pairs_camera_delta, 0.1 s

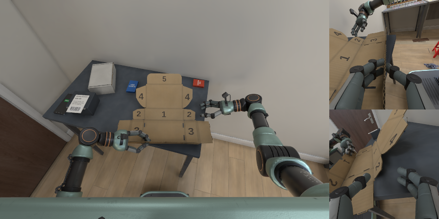R 205 5 758, -93 14 33, 19 -59 79, 60, tips 0 -39 146, 12 37 146, -12 38 147. L -83 147 646, 88 17 44, 0 93 -36, 0, tips 0 8 144, 12 -5 145, -12 -6 146. Base. Head 0 55. Camera 1445, 0 -57 -82

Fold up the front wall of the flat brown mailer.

R: position x=+0 y=+0 z=+0 grip=-10 thumb thumb_x=+0 thumb_y=+9 thumb_z=-1 index index_x=+0 index_y=-5 index_z=+0 middle middle_x=+0 middle_y=-6 middle_z=+0 | L: position x=+0 y=+0 z=+0 rotation rx=-0.1 ry=+0.1 rz=+0.0 | base forward=+0 left=+0 turn_left=+0.0 | head pan=+0.1 tilt=+0.0
